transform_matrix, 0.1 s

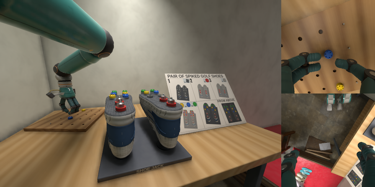R 412 -152 347, 0 0 -100, 1 100 0, 126, tips 0 -75 146, 12 74 147, -12 74 147. L 231 693 49, 0 -1 -100, -40 92 0, 27, tips 0 22 130, 12 -22 130, -12 -22 130. Base. Head 46 11. Camera 171 67 257, 68 70 -19, 72 -70 0
right matrix: -1.000 0.006 -0.001 0.412 0.006 1.000 0.002 -0.152 0.001 0.002 -1.000 0.347; gripper: 0.126; thumb: 0.000 -0.075 0.146; index: 0.012 0.074 0.147; middle: -0.012 0.074 0.147
left matrix: -0.916 -0.400 -0.003 0.231 -0.400 0.916 -0.005 0.693 0.004 -0.004 -1.000 0.049; gripper: 0.027; thumb: 0.000 0.022 0.130; index: 0.012 -0.022 0.130; middle: -0.012 -0.022 0.130
base: 0.000 0.000 0.000
head: 0.798 0.193

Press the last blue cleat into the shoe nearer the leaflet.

right matrix: -1.000 0.006 -0.001 0.412 0.006 1.000 0.002 -0.151 0.001 0.002 -1.000 0.347
left matrix: -0.917 -0.400 -0.003 0.231 -0.400 0.917 -0.005 0.693 0.004 -0.003 -1.000 0.038; gripper: 0.028; thumb: 0.000 0.023 0.129
